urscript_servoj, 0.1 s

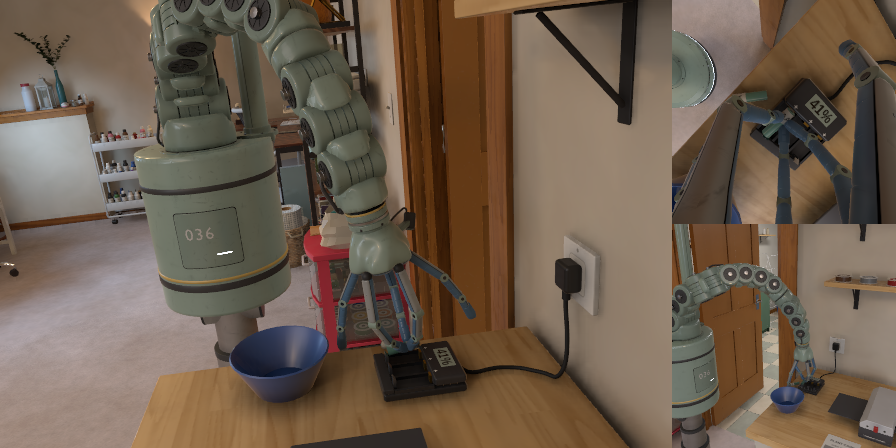R joints -7 22 -21 17 40 13 24, 468 329 46, 0 20 -98, 99 -14 -3, 5, tips 0 -11 190, 103 -33 189, 4 6 191, -5 7 191, -103 -34 189. Torso joints 325. Camera 1218 211 488, -95 4 -31, 8 99 -11
servoj([-0.1266, 0.3776, -0.3642, 0.3000, 0.7060, 0.2267, 0.4191])
rq_move(248)
set_thumb([0.000, -0.011, 0.190])
set_index([0.103, -0.033, 0.189])
set_middle([0.004, 0.006, 0.191])
set_ring([-0.005, 0.007, 0.191])
set_little([-0.103, -0.034, 0.189])
set_torso([0.325])

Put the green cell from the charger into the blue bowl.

servoj([-0.1352, 0.3586, -0.3597, 0.3037, 0.7260, 0.2423, 0.4091])
rq_move(242)
set_thumb([0.000, 0.007, 0.182])
set_middle([-0.009, -0.011, 0.180])
set_ring([0.008, -0.008, 0.181])
set_little([-0.103, -0.033, 0.189])
